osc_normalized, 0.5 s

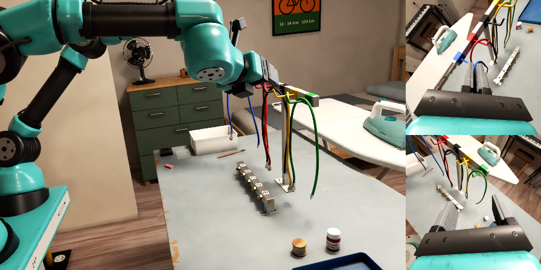R 784 -265 1233, 66 60 -44, 75 -59 31, 70. L 834 189 1221, 68 -55 -49, -73 -48 -49, 6. Camera 568 -961 1370, 11 94 -33, 98 -15 -9

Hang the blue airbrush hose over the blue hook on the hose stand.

[0.000, 0.000, 0.000, 0.000, 0.000, 0.000, -0.49, 0.162, 0.005, -0.006, -0.013, -0.056, 0.033, 1.00]
